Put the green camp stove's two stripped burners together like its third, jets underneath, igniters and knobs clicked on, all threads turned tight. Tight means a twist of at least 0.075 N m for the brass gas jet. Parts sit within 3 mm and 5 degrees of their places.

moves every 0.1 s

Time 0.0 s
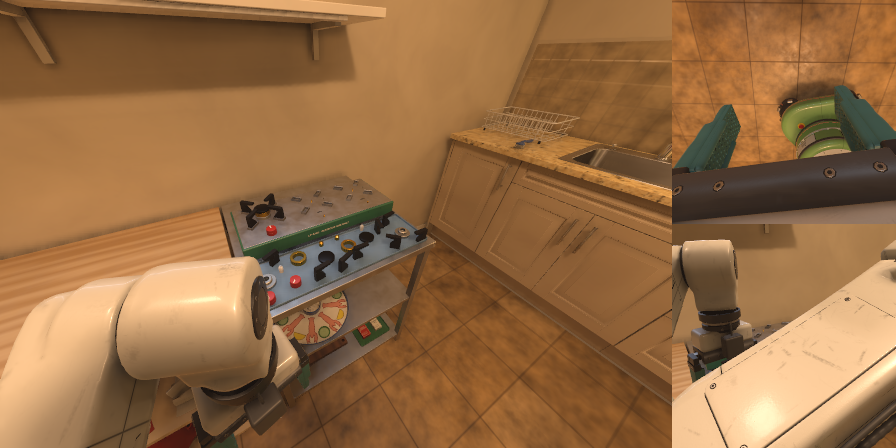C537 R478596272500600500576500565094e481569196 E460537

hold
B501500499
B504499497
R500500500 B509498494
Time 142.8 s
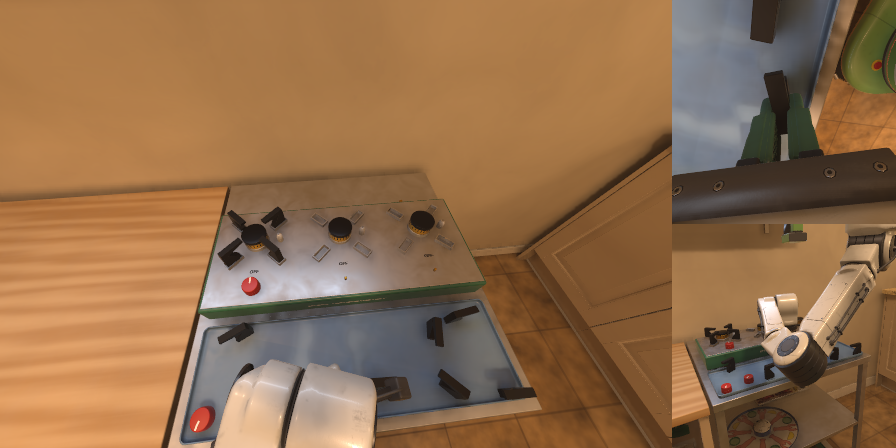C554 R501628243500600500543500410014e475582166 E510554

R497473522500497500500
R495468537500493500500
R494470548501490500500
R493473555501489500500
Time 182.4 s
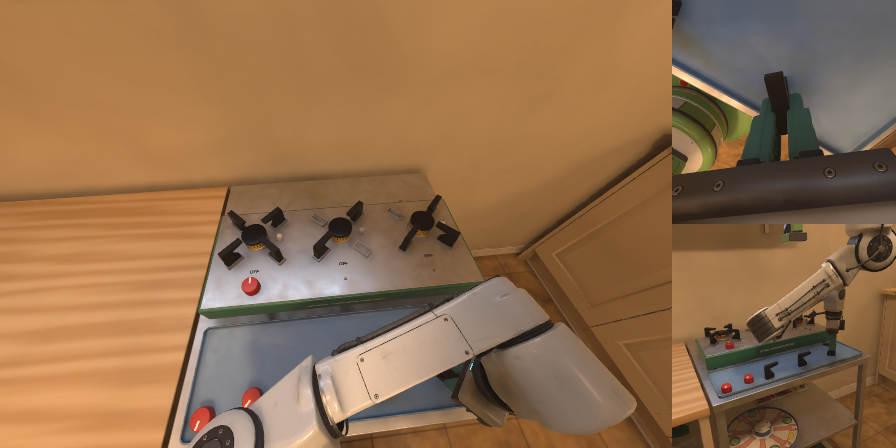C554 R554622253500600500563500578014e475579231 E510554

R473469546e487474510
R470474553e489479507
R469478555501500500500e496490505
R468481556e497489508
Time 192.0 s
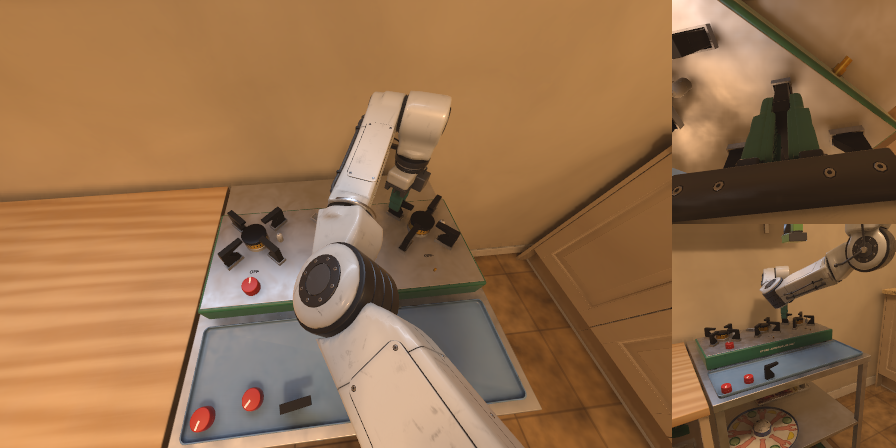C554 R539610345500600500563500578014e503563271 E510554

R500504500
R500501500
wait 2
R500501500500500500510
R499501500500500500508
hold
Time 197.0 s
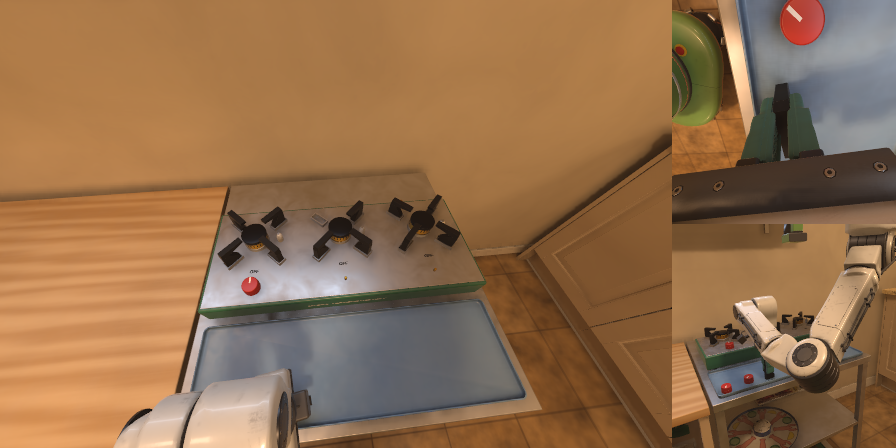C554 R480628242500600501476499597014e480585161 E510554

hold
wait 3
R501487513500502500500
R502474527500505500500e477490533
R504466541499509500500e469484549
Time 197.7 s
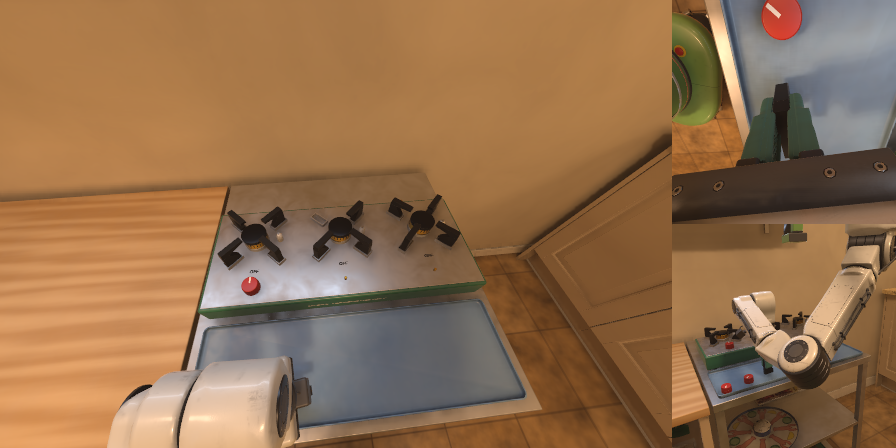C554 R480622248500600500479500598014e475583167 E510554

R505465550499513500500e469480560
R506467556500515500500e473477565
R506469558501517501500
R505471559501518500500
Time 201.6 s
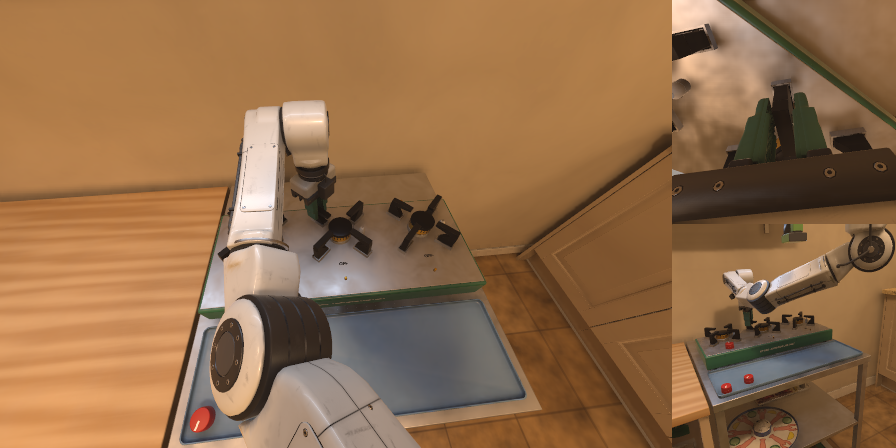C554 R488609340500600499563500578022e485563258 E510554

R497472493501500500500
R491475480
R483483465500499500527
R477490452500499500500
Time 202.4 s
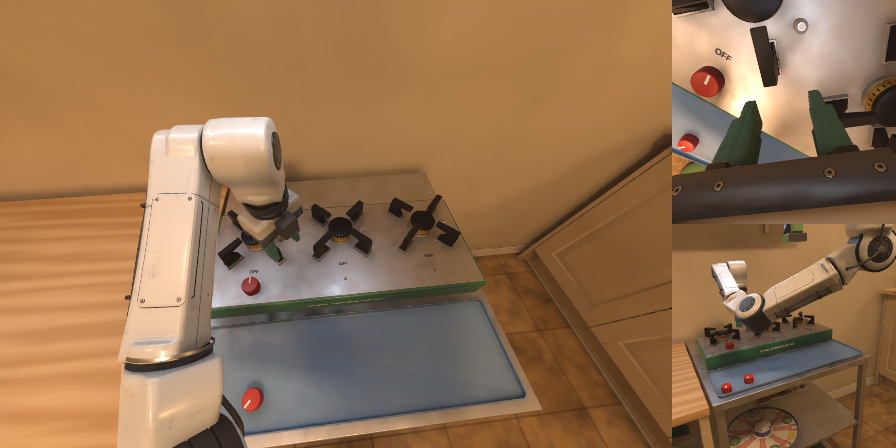C554 R472601305500600501561499579049e468569230 E510554

R473509442499498500500
R473510443
R473511444499499500500e492506443
R474512444500498499500e495503443
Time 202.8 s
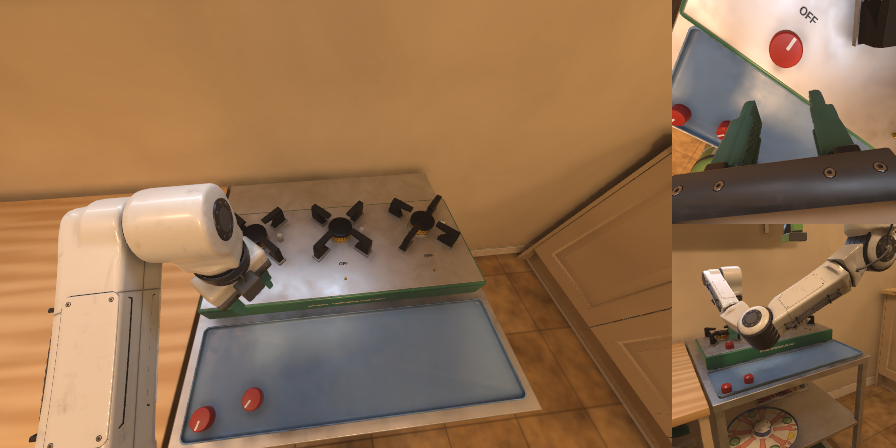C554 R461605281499600501559500580049e464574206 E510554

R474514444e501507444
R475515445499498500500e507511448
R474517446
R474519446499499500500
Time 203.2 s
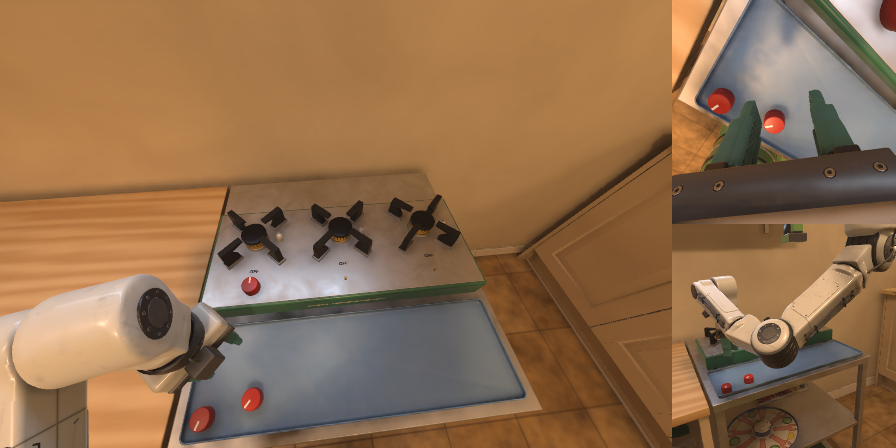C554 R450612258499600501557500582049e467578183 E510554

R476524448500499500500
R478528452500499500500
R482529462
R489527476
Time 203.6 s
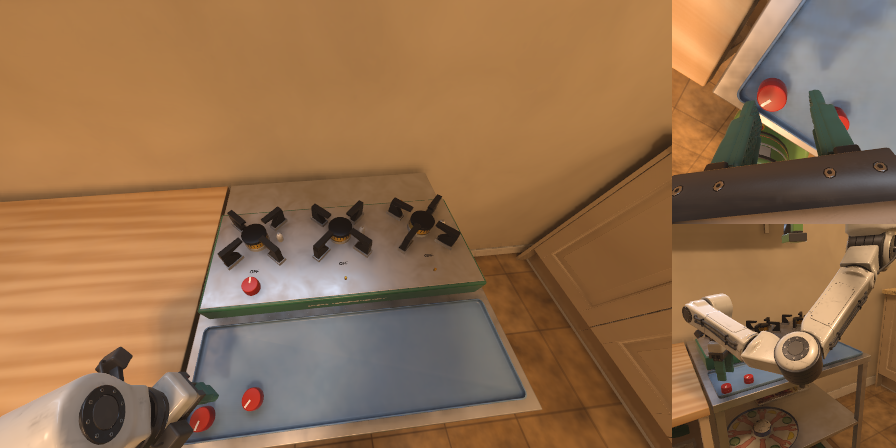C554 R441624240500600501557499582049e474582166 E510554

R494520488
R498509496500499500500
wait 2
R500499500
hold
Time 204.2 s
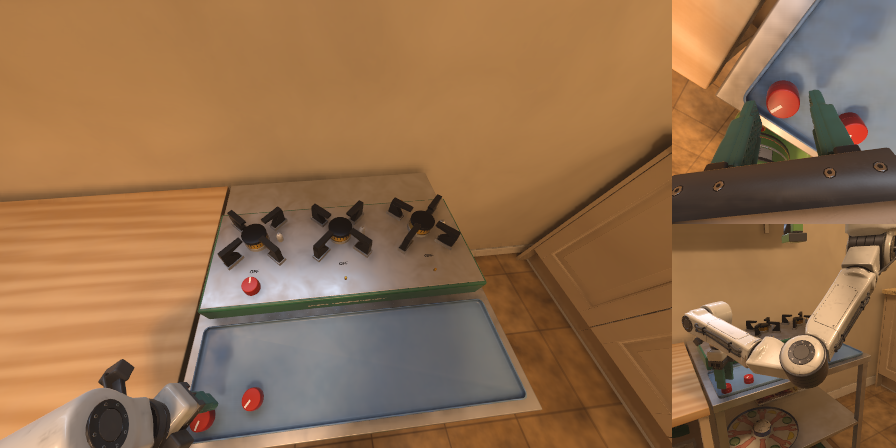C554 R441628238500600501556499583049e477583164 E510554

hold
R500499500
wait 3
R500505499
R500511499
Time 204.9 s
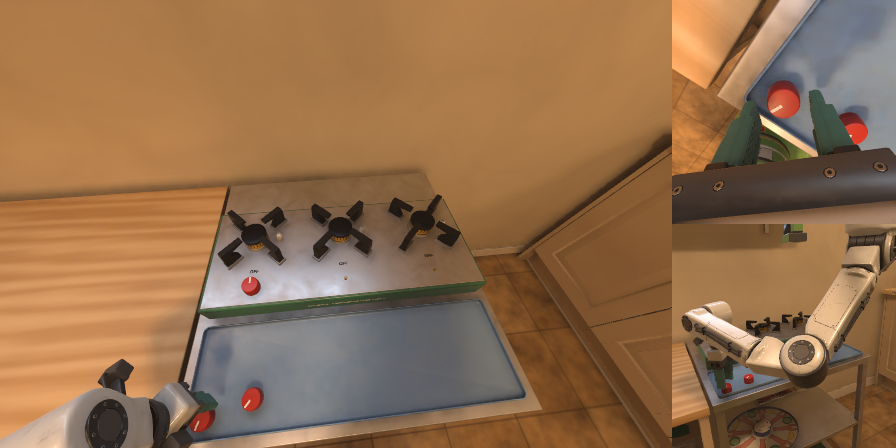C554 R440628238500600501556499583049e477584164 E510554

R501512500
R500508501
R500504500
hold
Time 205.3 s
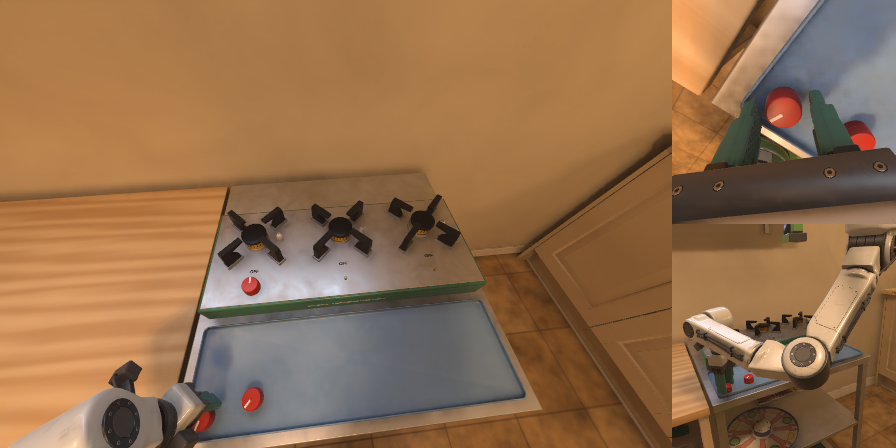C554 R441632238500600501556499583049e478585164 E510554

hold
R500499500500500500478
hold
hold
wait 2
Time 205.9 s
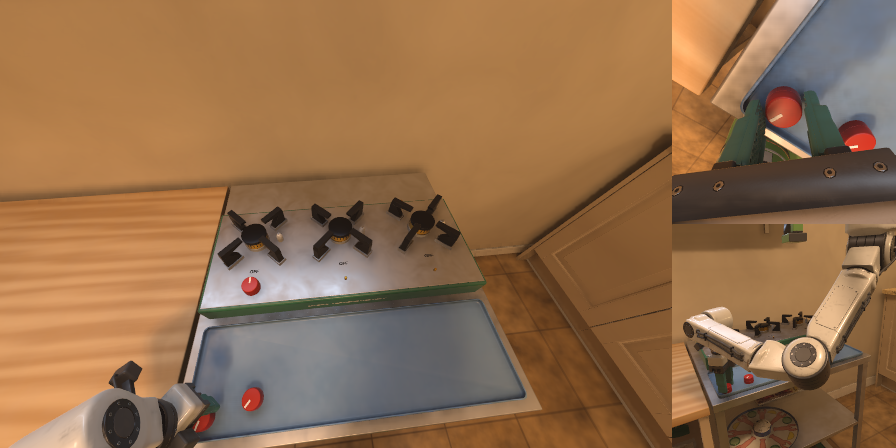C554 R441632238500600501556499583036e478585164 E510554

hold
hold
hold
R506489511500507500492
R512479523500516500500
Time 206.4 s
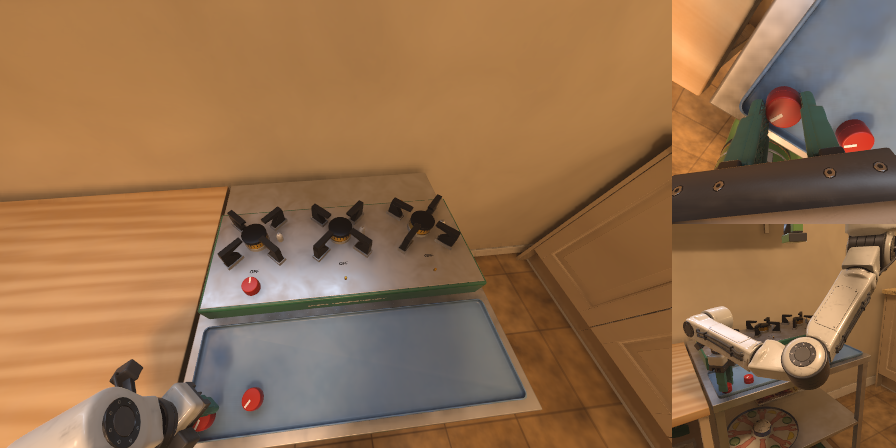C554 R441632238500600501557499582034e477584165 E510554

R518476535499529500500
R523478542499540500500e477483529
R527481543500546500500
R528483540500547500500
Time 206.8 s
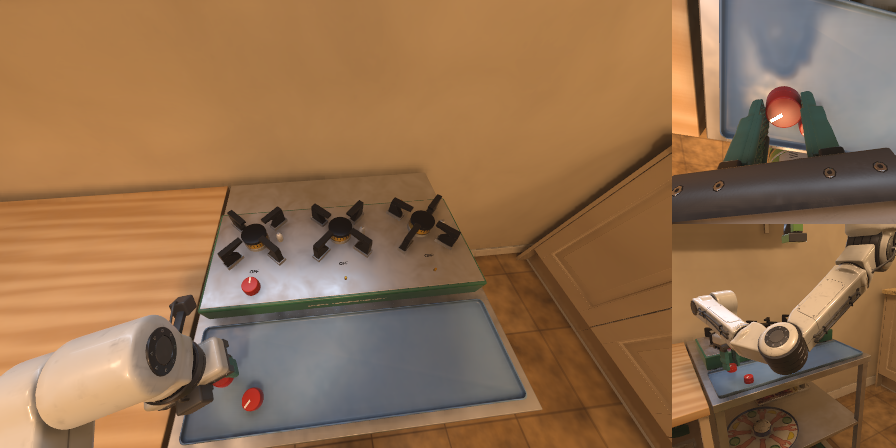C554 R451621256500600500592500540034e468577176 E510554

R527485536500546500500
R528487534501546500500
R529488532501547500500e492490530
R530489531500547500500e497498532
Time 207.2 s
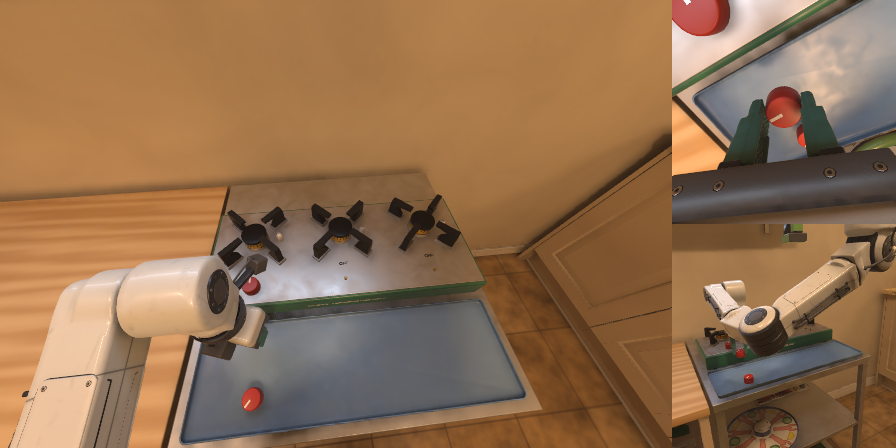C554 R462615271499600500596501472034e461570189 E510554

R531489529500547500500e497495532
R533490528500547500500e499496532
R534489527500547500500e501498533
R537490527500546499500e500494534
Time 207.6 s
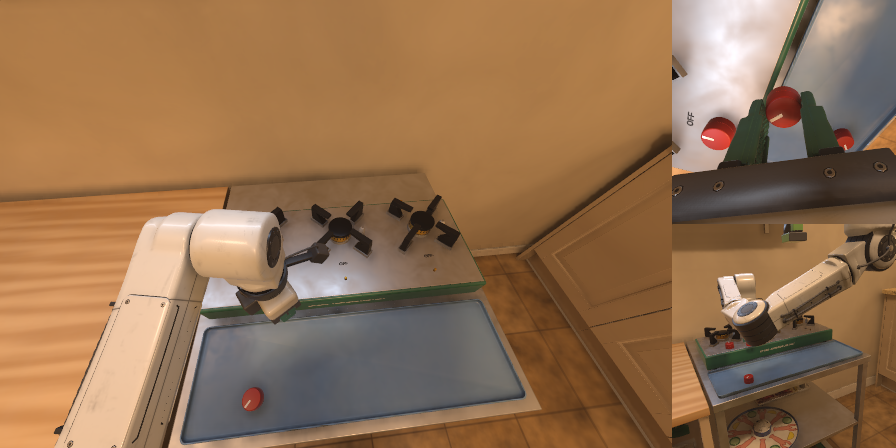C554 R476611283499600500556500417034e461569203 E510554

R541491526500546499500e502493536
R544492526500546500500e507499538
R548494525501544500500e510499539
R548496522501538500500e510495538
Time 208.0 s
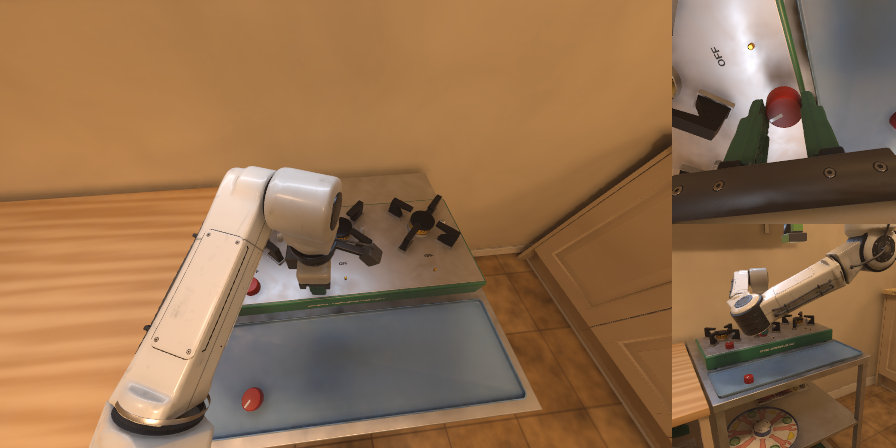C554 R495608294500600500492500400034e463567220 E510554

R537503515500523500500
R523510509
R510511504
R503507501
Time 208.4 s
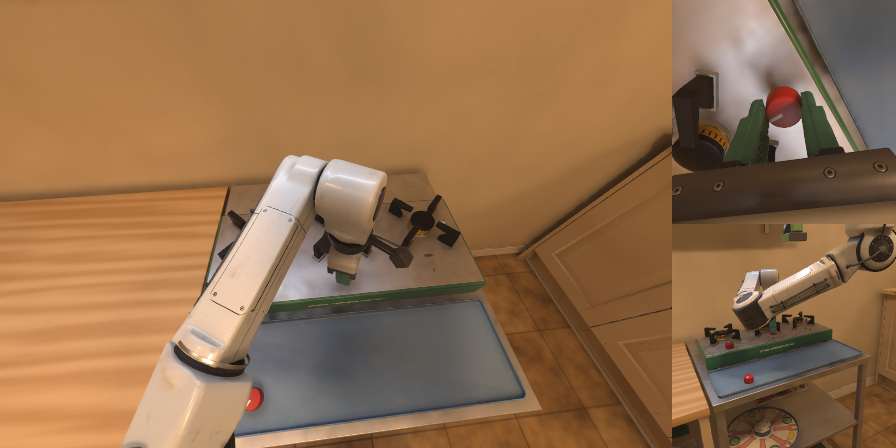C554 R506611299500600500472500404034e466567228 E510554

hold
hold
hold
R499503500
R499505499
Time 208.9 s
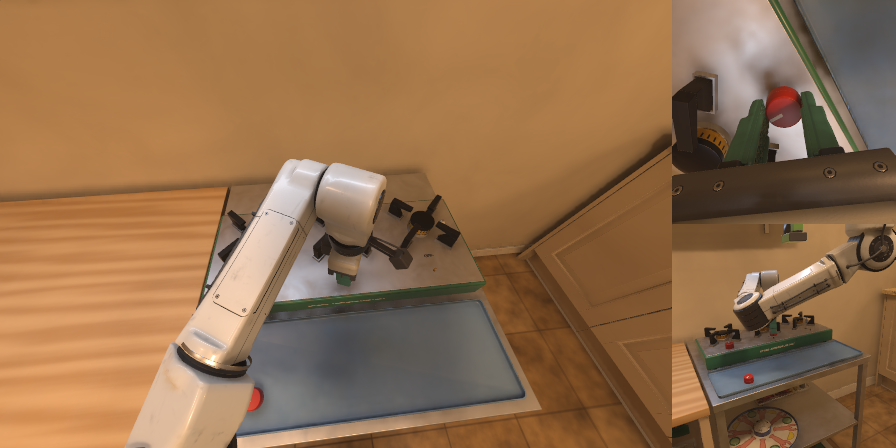C554 R506612299500600500472500404034e467568227 E510554

R500506499500499500500
R500506500
R500506500
R500506500
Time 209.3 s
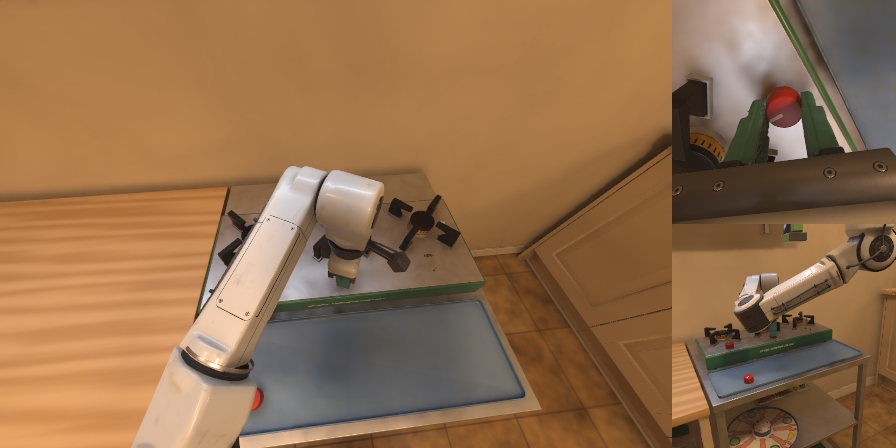C554 R506615299500600500473500404034e467569227 E510554

hold
R500501500
hold
hold
R500501500500500500510
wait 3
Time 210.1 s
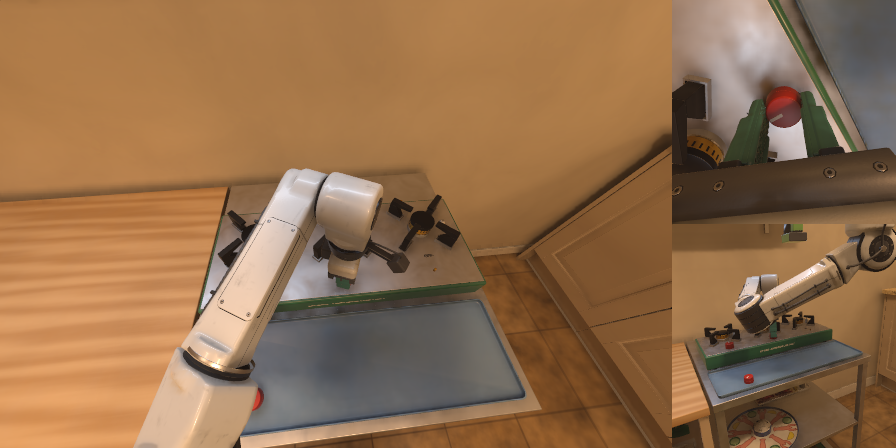C554 R506615299500600500473500404034e467569227 E510554

hold
hold
hold
hold
R500496500
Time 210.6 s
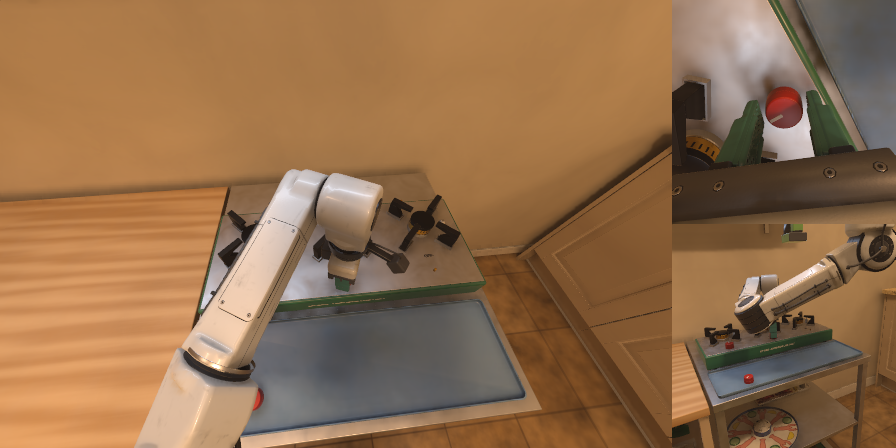C554 R506616299500600500473500404044e467569227 E510554

R500490500
R500488499
R500491499
hold
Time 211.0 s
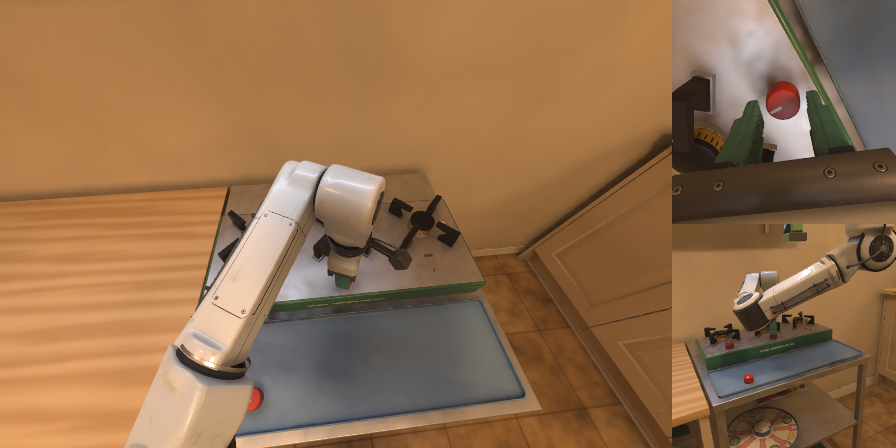C554 R506612298500600500473500404044e466568227 E510554

hold
R500500500500500500471
hold
hold
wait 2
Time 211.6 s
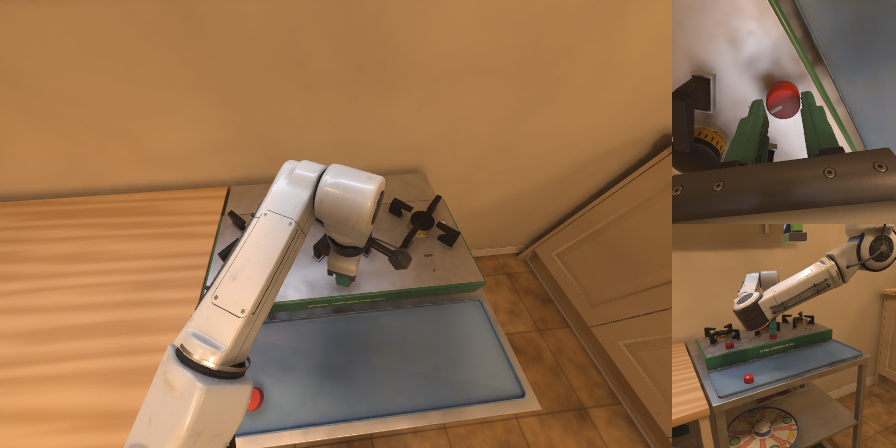C554 R506612298500600500473500404030e466567227 E510554

hold
hold
hold
hold
R500503500
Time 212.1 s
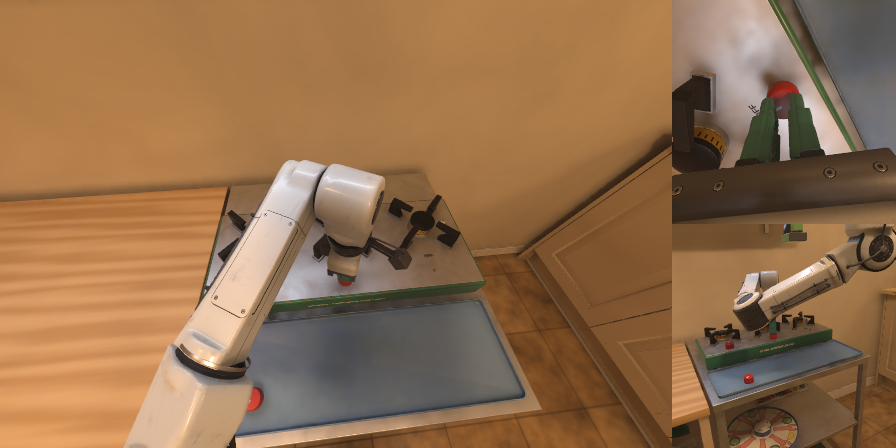C554 R506612298500600500473500404015e466567227 E510554

R500506500
R500509500
R500510500
R500514500500500500500
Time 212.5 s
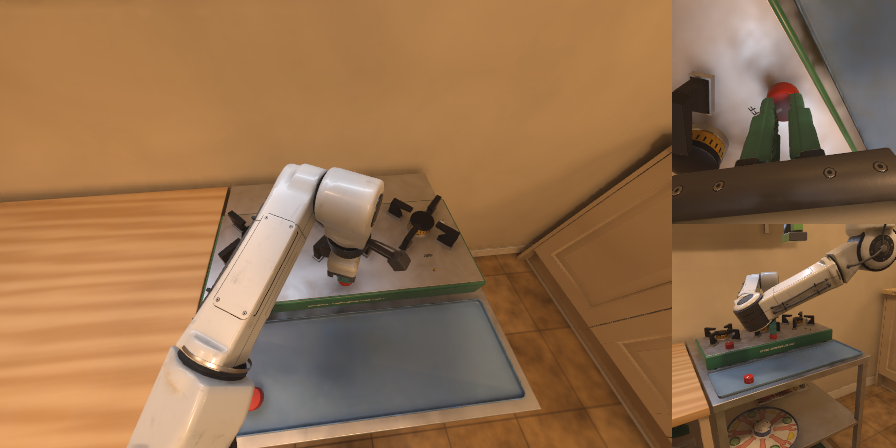C554 R506613299500600500473500404015e466568227 E510554

R500518500
R500518500
hold
hold
R500509500
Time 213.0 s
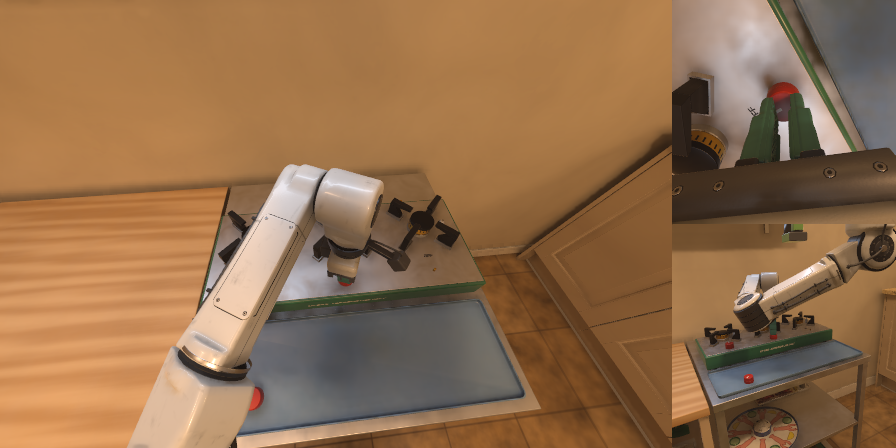C554 R506613299500600500473500404015e466568227 E510554

R499501498
R491494489500496500500
R481490477500491500534e492503474
R469493464500482500500e491508456
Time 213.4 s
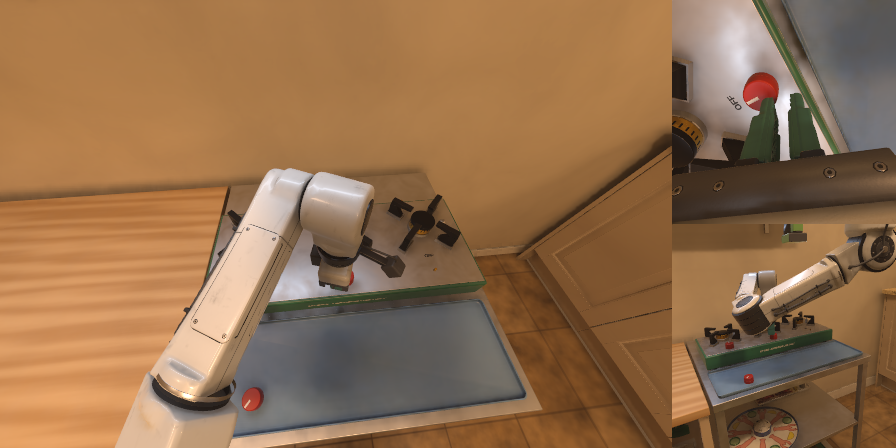C554 R502611294500600500479500402015e465568222 E510554

R461501453500474500500e493512442
R457507448500469500500e498515434
R458511447500466500500
R458514448499465500500
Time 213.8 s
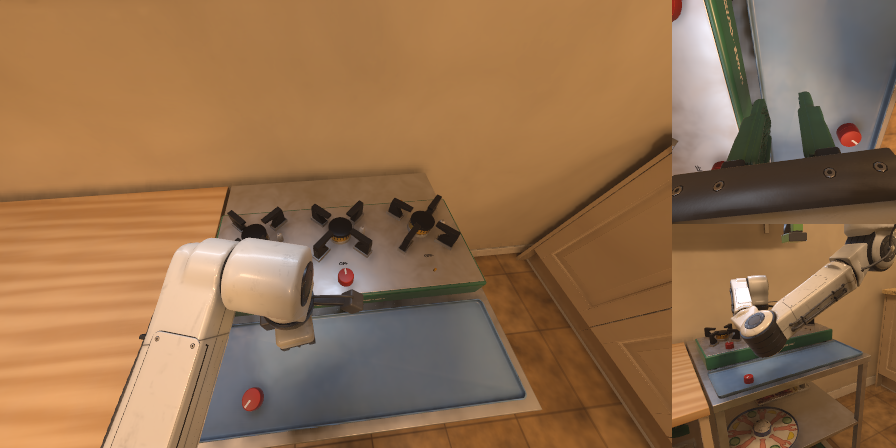C554 R482614270500600501529501404035e464575195 E510554

R458517449499465500500
R458520450499467500500
R461522453500472500500
R469523463500481500500e521512463
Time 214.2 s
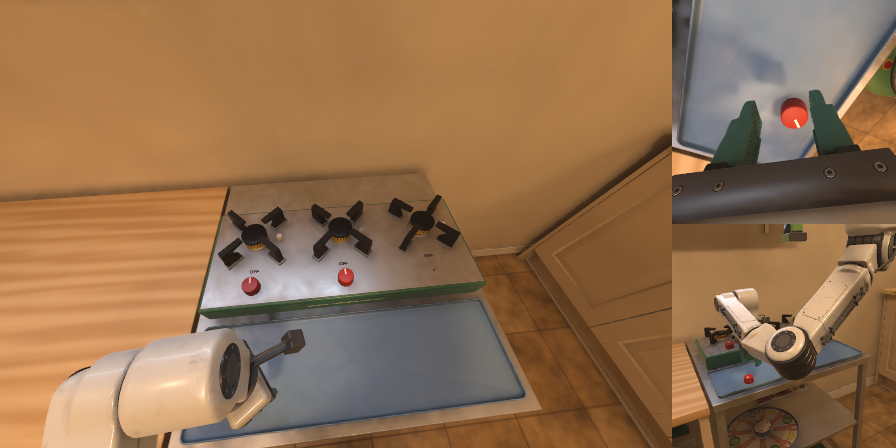C554 R465623250500600501567500426049e471580170 E510554

R479522474499489500500
R490514487
hold
R500500500
hold
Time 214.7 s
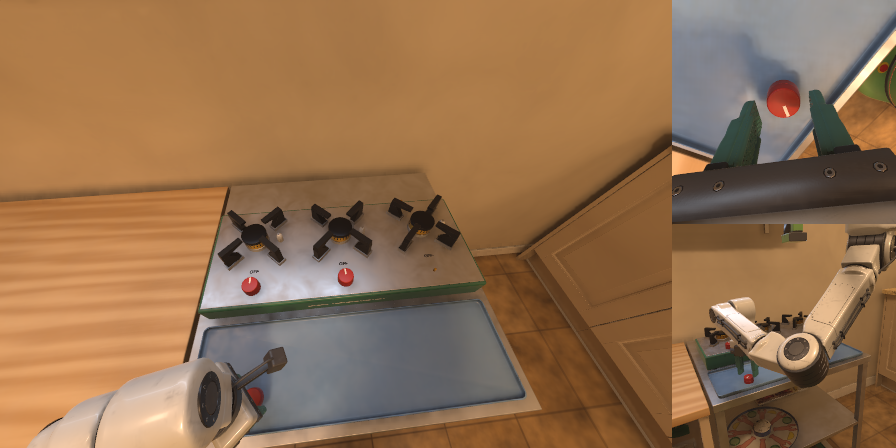C554 R462628245500600500572500430049e476583164 E510554

R500501500
R500507500
R500514501
R501514501
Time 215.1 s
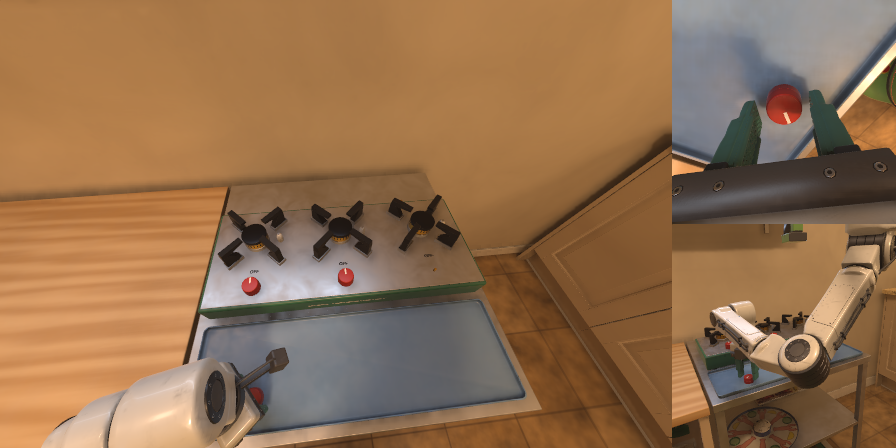C554 R462632245500600500572500430049e477583164 E510554

R500511500
hold
R500502500
hold
R501500500500500500478
hold
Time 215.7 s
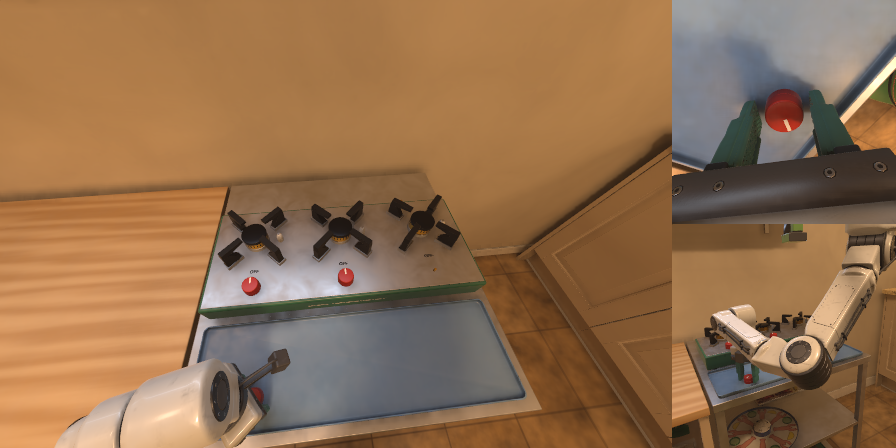C554 R462634245500600500572500430049e478584164 E510554

hold
hold
hold
hold
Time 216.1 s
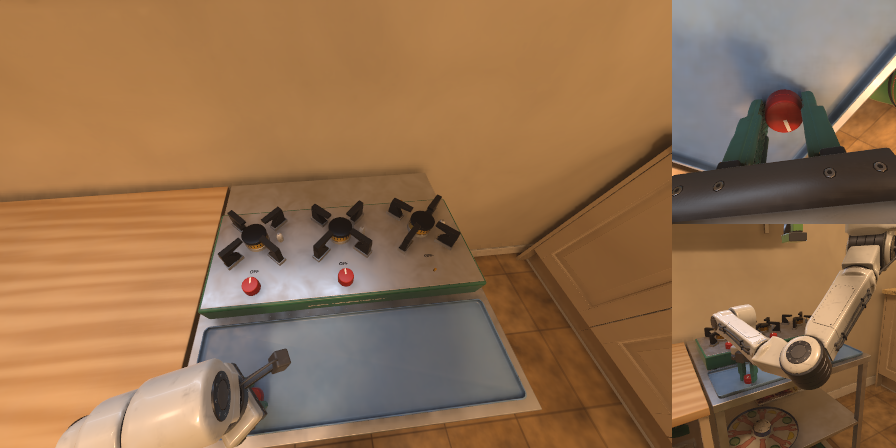C554 R462634245500600500572500430035e478584164 E510554

hold
hold
R500499500500500500490
hold
hold
R500500500
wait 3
R505484510500505500500
R511469521501511500500
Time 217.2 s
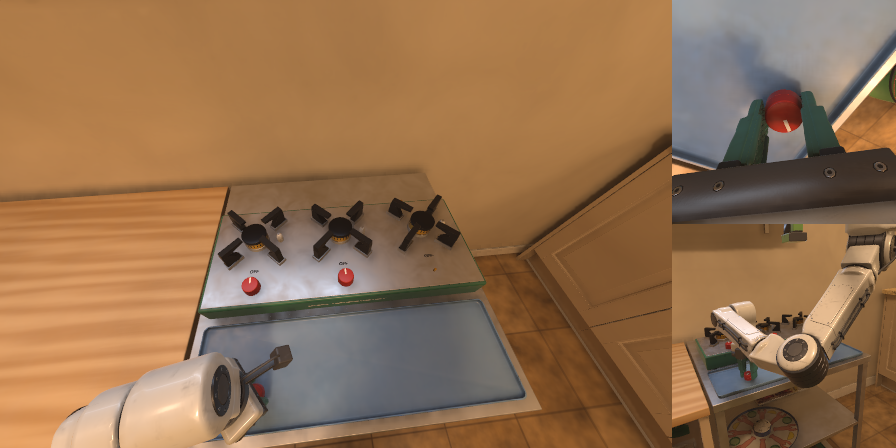C554 R463629248500600500568500427035e476584166 E510554

R519465535501521500500
R527469544500529500500
R534474549500536500500e477483552
R538478549501539500500
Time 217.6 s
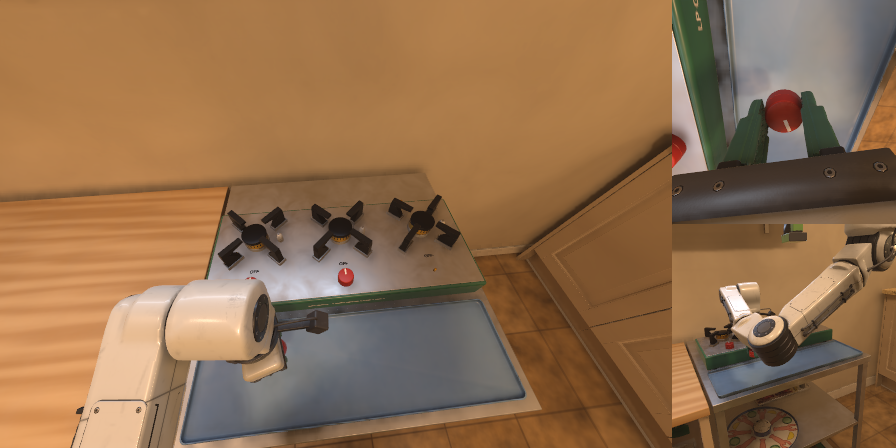C554 R475617266500600500529500404035e466576183 E510554

R543481546501541500500
R546484544500543500500
R549486541500545500500e497485558
R552487538501545499500e508497557
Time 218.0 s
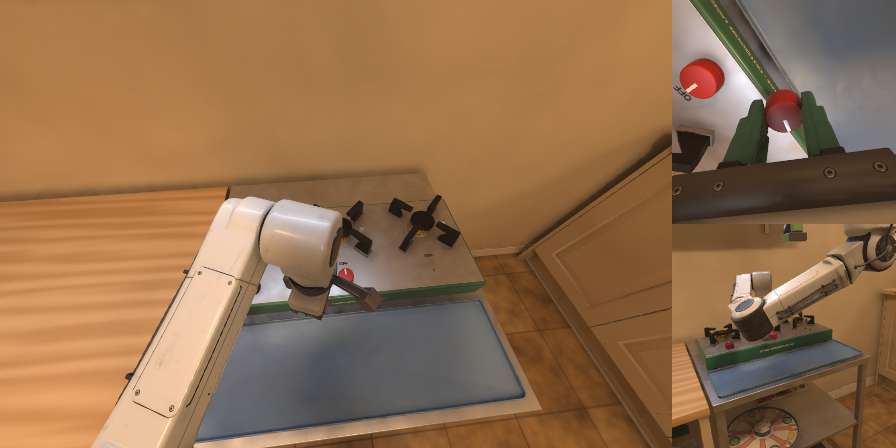C554 R495610285500600500466500406035e461568208 E510554

R555489534501545499500e513499555
R557491531500545500500e514492556
R559492527500544500500e521498554
R561494523500542500500e526503550
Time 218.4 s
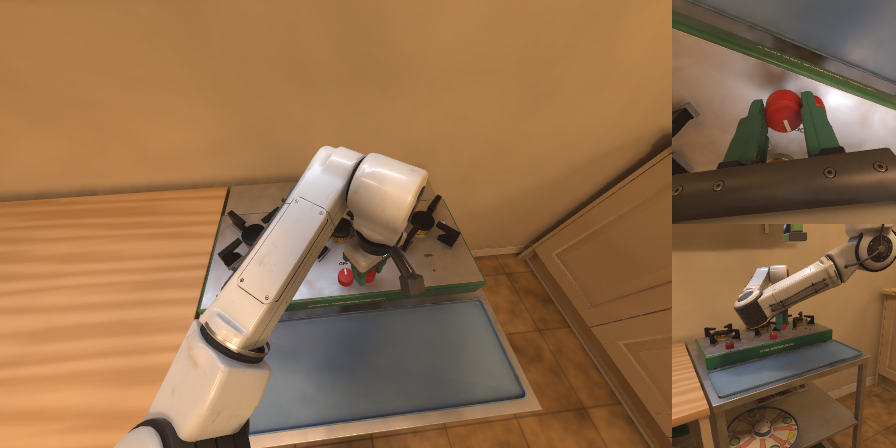C554 R520606297500600499416500446035e468567232 E510554

R562496518501539499500
R563498514501537500500
R564502510500533500500e534503541
R561506507500528499500e539512534
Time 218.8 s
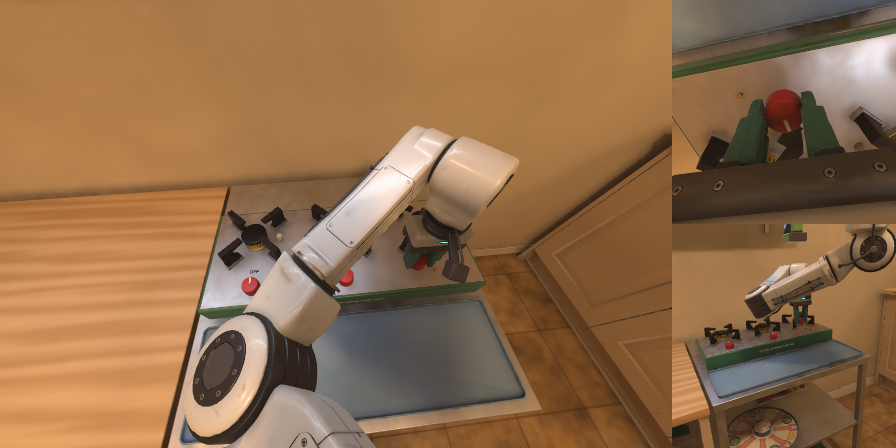C554 R547607303500600499400500496035e481566252 E510554

R545513503500516499500e530513521
R527517501e517510509
R512515500e507508501
R504509499500500500500e502505499
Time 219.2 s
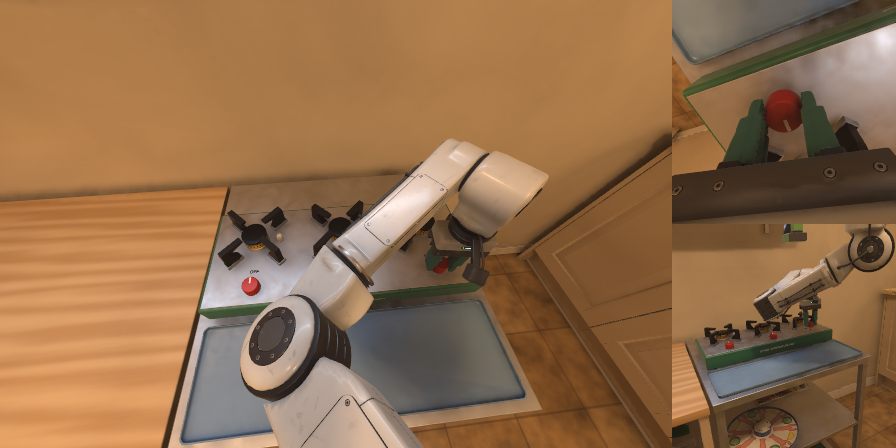C554 R557612304500600499400500505035e490570258 E510554

hold
hold
hold
R499502501
R499504501
